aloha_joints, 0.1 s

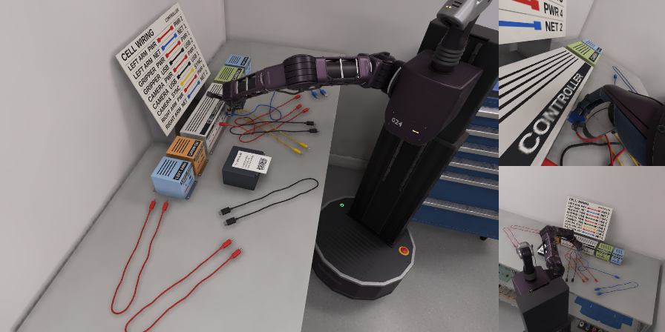R joints 107 14 128 78 10 44 -70, 373 -562 53, 9 -17 -98, -85 -52 2, 9, tips 12 30 104, 21 52 105, 6 52 105, -9 36 47, -18 35 43. Torso joints 632. Base. Camera 993 237 831, -45 -51 -73, -74 67 0
[1.859, 0.241, 2.230, 1.355, 0.174, 0.773, -1.227, 0.11, 0.012, 0.030, 0.104, 0.021, 0.052, 0.105, 0.006, 0.052, 0.105, -0.009, 0.036, 0.047, -0.018, 0.035, 0.043, 0.632, 0.000, 0.000, 0.000]

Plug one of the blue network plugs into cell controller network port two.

[1.844, 0.259, 2.230, 1.306, 0.173, 0.796, -1.226, 0.00, 0.017, 0.057, 0.091, 0.018, 0.037, 0.099, 0.005, 0.039, 0.099, -0.009, 0.036, 0.047, -0.018, 0.035, 0.043, 0.632, 0.000, 0.000, 0.000]
